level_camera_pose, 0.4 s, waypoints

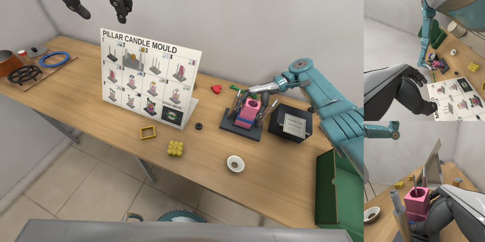R 253 446 357, -32 73 -60, -88 -1 47, 37, tips 18 11 124, 17 82 125, 6 45 63. L -141 100 310, 4 89 46, -99 0 10, 54, tips 15 -12 124, 21 -81 125, 4 -82 125. Base. Head 2 54. Camera 520, 0 81 58, 100 0 0
R563612339468573440412499547037t500500500i500500500m500500500 L465525327504589546401500510054t500500500i500500500m500500500 B500500500 E500500

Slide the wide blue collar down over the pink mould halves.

R563611339468573440412499547038t500499500i500501500 L465525328
